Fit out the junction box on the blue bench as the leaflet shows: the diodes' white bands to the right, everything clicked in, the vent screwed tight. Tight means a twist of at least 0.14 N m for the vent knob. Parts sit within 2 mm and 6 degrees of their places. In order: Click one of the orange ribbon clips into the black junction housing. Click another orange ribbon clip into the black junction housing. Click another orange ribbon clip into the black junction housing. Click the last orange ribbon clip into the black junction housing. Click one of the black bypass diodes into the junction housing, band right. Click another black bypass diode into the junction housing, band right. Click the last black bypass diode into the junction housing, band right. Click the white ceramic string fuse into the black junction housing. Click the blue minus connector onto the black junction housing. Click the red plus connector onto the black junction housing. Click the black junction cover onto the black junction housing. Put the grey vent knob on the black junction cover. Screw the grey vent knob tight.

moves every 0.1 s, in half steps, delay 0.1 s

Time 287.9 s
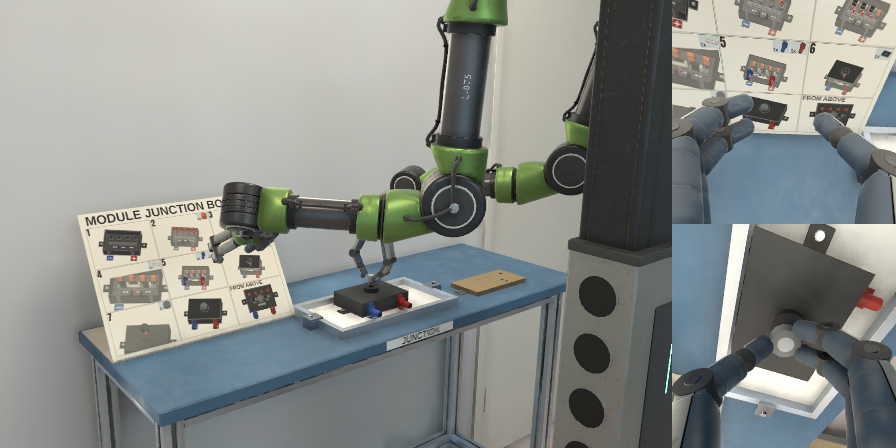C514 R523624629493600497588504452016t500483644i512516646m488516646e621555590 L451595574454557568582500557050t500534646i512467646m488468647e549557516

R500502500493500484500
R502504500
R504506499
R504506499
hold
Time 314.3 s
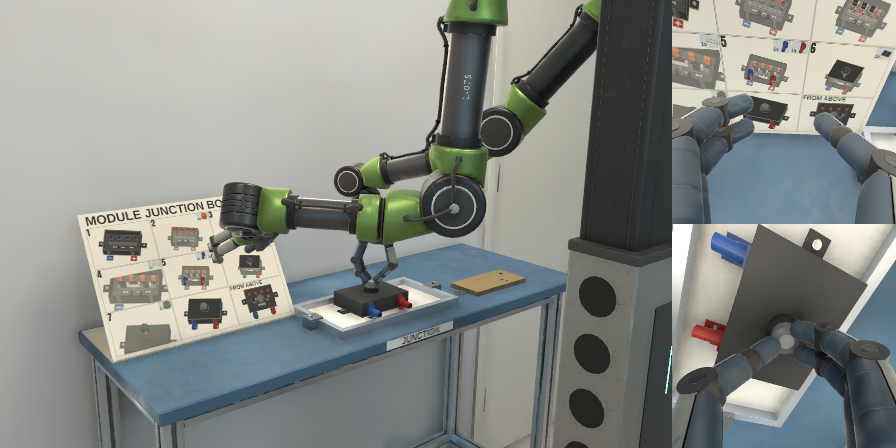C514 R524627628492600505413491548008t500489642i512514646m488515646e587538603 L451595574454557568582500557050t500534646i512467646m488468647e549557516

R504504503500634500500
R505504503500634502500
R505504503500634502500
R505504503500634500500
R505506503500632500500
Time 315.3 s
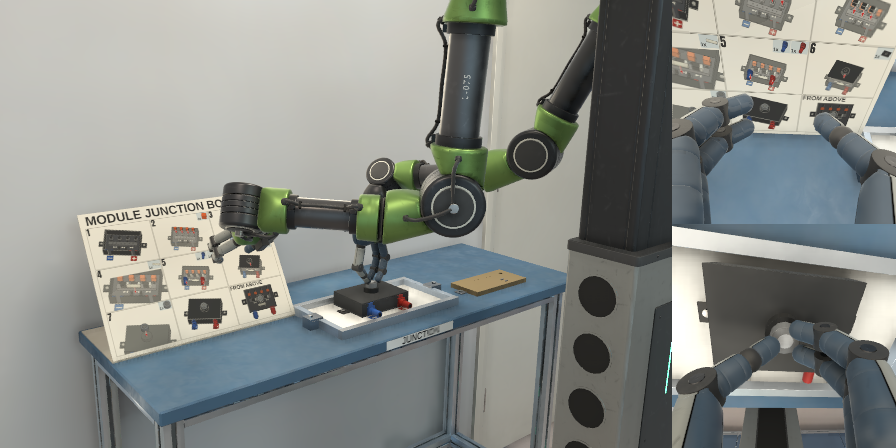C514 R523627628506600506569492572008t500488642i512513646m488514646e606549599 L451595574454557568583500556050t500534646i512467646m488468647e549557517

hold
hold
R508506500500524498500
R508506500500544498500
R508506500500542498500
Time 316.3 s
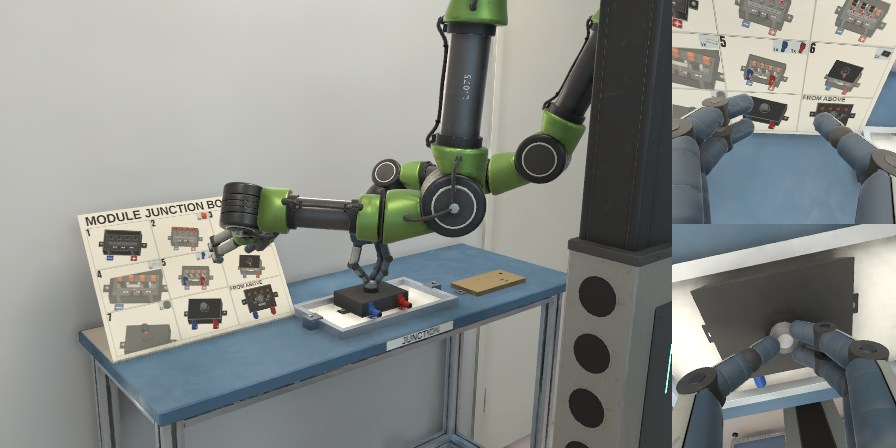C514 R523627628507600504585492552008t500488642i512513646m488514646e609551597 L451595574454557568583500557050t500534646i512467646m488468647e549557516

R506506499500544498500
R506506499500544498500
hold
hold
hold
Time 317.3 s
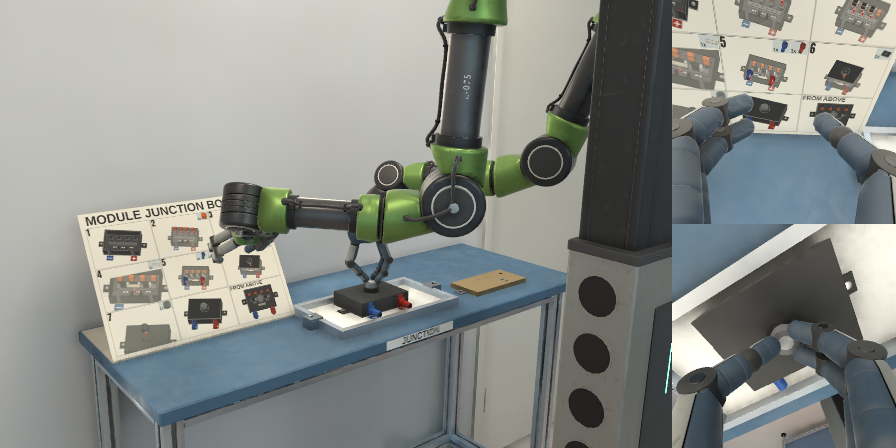C514 R522626629508600502598492520008t500488642i512511646m488515646e612552595 L451595574454557568583500557050t500534646i512467646m488468647e549557516

hold
hold
hold
R507508493498526498500
R507508493498544498500
R507508493498544498500
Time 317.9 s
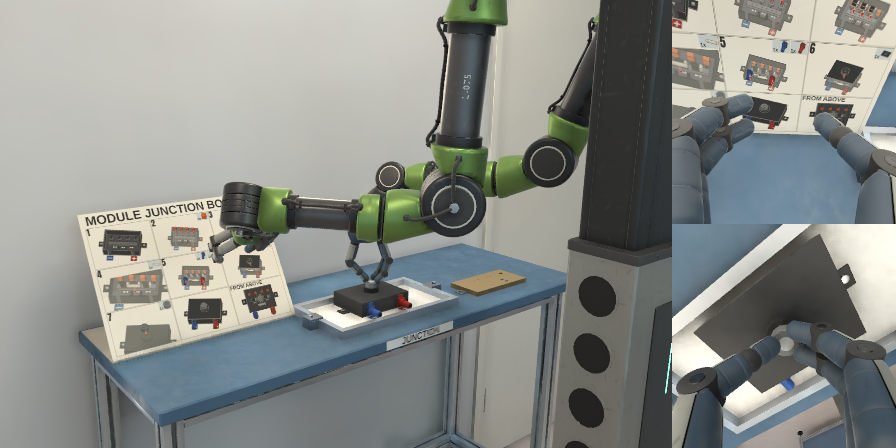C514 R522626629508600501599492511007t500488642i512510645m488515646e613552594 L451595574454557568583500557050t500534646i512467646m488468647e549557517

hold
hold
hold
hold
R505508495t500514493i500491495m500484493
R504506499t500498500i500506500m500499498
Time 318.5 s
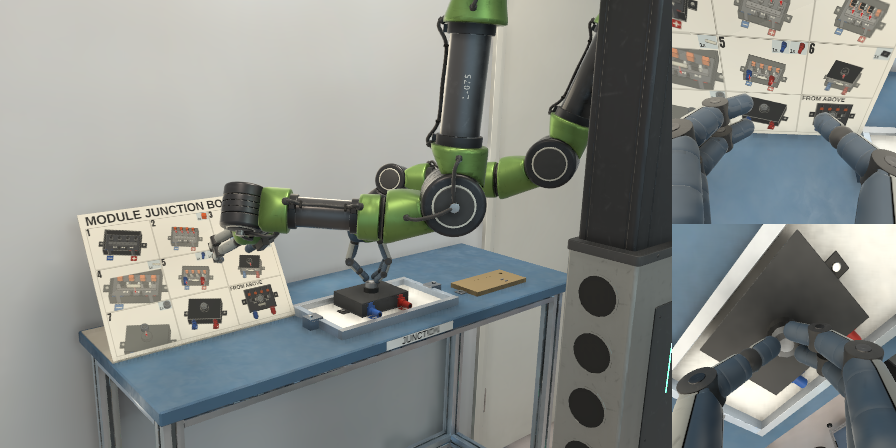C514 R522626630508600500599492492006t500489642i512509645m488516646e613553594 L452595574454557567583500556050t500534646i512467646m488468647e549557517

R504504499t500479503i500523502m500516501
R504500499t500472504i500527502m500522501
R504480501502500500500t500471503i500523501m500521501
R507454504504498501500t500487501m500511500
R523428515512490500500t500497500m500504500
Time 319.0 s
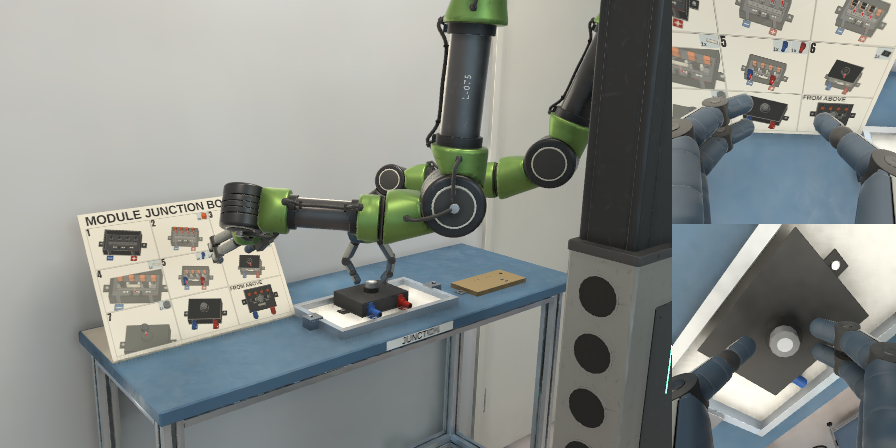C514 R523626629509600499599491492053t500464646i512533647m488534647e613553594 L451595574454557568582500557050t500534646i512467646m488468647e549557516

R547414528520484500500i500502500
R574412546528476502500
R596420558532474502500
R612432570534472503500
R619442575536472505500
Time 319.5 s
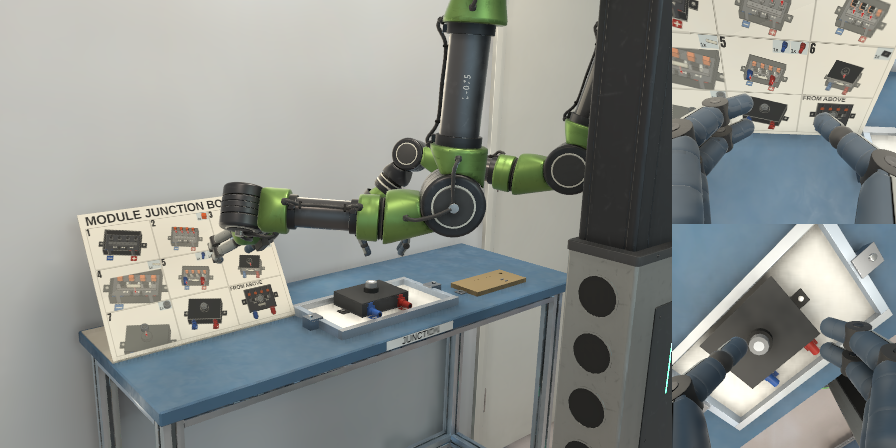C514 R533610637506599515600493503060t500460646i512538646m488538647e624556590 L451595574454557568583500556050t500534646i512467646m488468647e549557516

R622452580536470505500
R624458580535470507500
R626464583535472509500
R626468581534472511500
R621474578533474511500
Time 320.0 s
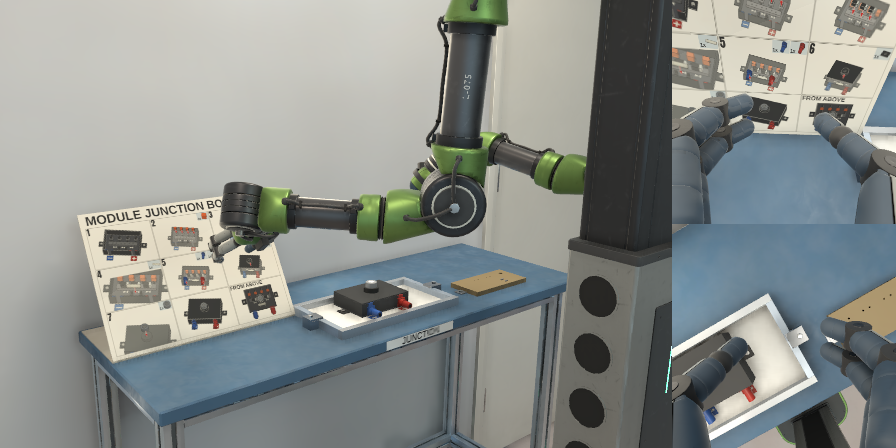C514 R558599654495592540597495523060t500460646i512538646m488538647e643557579 L452595574454557568583500556050t500534646i512467646m488468647e549557517

R615478575531474510500
R610482571528476512500
R606486569528476512500
R603490568526478513500
R603492566526478513500
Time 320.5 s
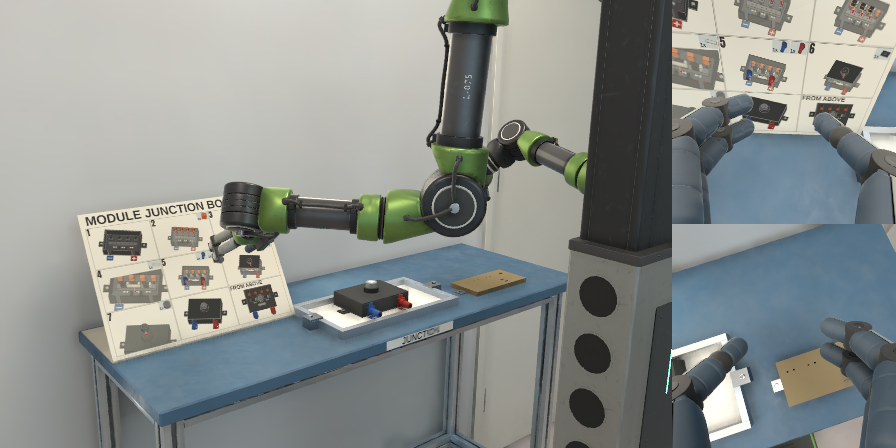C514 R582594671477580556591498541060t500460646i512538646m488538647e646556569 L452595574454557568583500556050t500534646i512467646m488468647e549557517

R603494568523478515500
R604498568523478515500
R599504565522480515500
R588508557520482514500
R570512545516484511500
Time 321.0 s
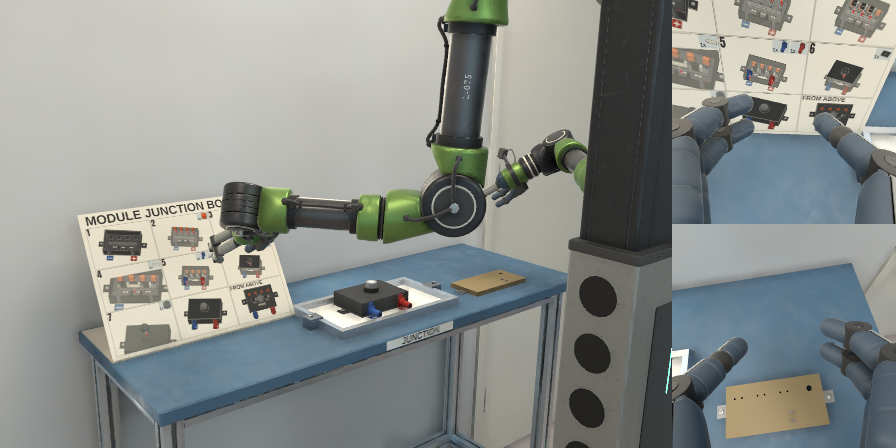C514 R604593686458565563583500555060t500460646i512538646m488538647e640557575 L452595574454557568583500556050t500534646i512467646m488468647e548557516

R552510533511488508500
R531508519
hold
R504500499502500500500
hold
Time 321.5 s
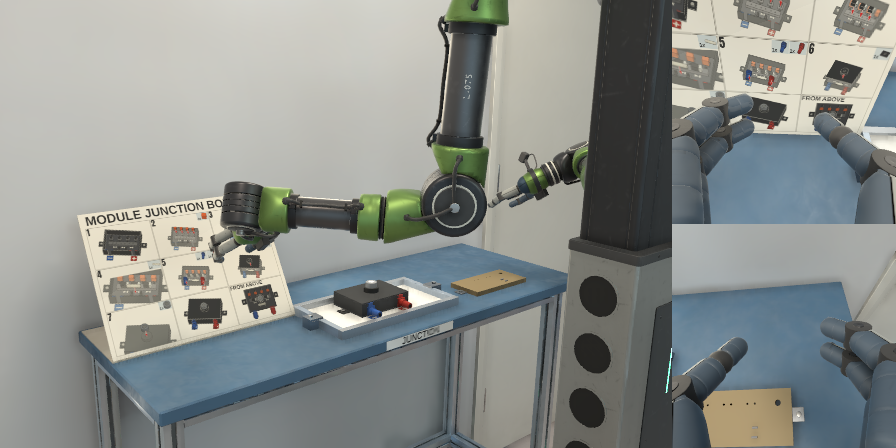C514 R614595693449558564578500562060t500460646i512538646m488538647e640557584 L452595574454557567583500556050t500534646i512467646m488468647e549557516

hold
hold
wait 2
R498500498
hold
R498500498
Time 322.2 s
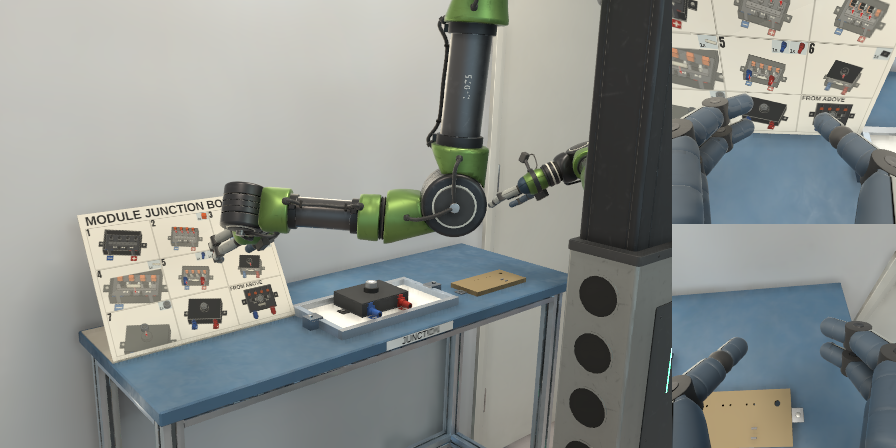C514 R614595693449557564578500562060t500460646i512538646m488538647e640557584 L452595574454557567583500557050t500534646i512467646m488468647e549557516

hold
hold
hold
hold
hold
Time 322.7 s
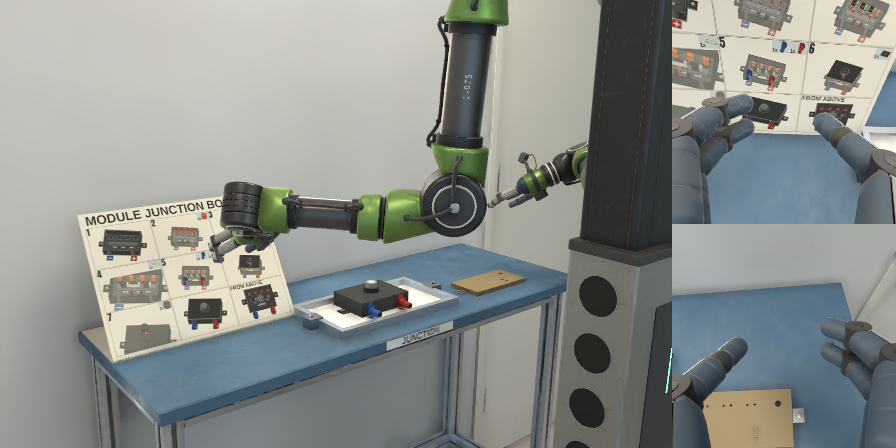C514 R614595693449557564578500562060t500460646i512538646m488538647e640557584 L452595574454557567583500557050t500534646i512467646m488468647e549557517

hold
hold
hold
hold
hold
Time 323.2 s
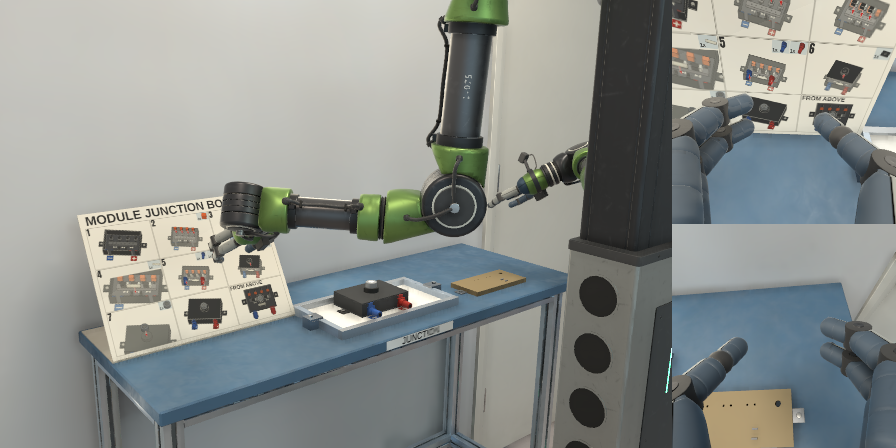C514 R614595693449557564578500562060t500460646i512538646m488538647e640557584 L452595574454557567583500557050t500534646i512467646m488468647e549557517

done
